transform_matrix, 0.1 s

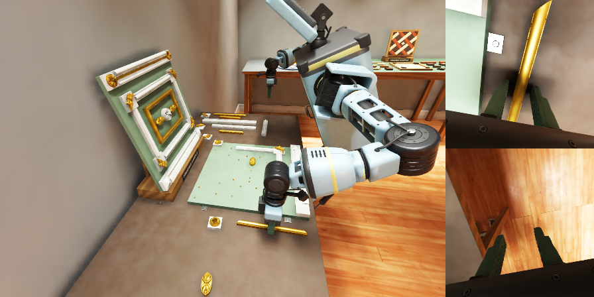R 299 -452 98, 0 0 -100, 3 -100 0, 44. L 253 593 17, 0 0 -100, 2 100 0, 34. Base. Camera 285 1068 623, 20 -82 -54, -98 -21 -5
right matrix: 1.000 0.028 0.005 0.299 0.028 -1.000 0.003 -0.452 0.005 -0.002 -1.000 0.098; gripper: 0.044
left matrix: -1.000 0.019 0.000 0.253 0.019 1.000 0.000 0.593 0.000 0.000 -1.000 0.017; gripper: 0.034
base: 0.000 0.000 0.000

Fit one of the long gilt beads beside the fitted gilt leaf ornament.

left matrix: -1.000 0.019 0.000 0.253 0.019 1.000 0.000 0.593 0.000 0.000 -1.000 0.015
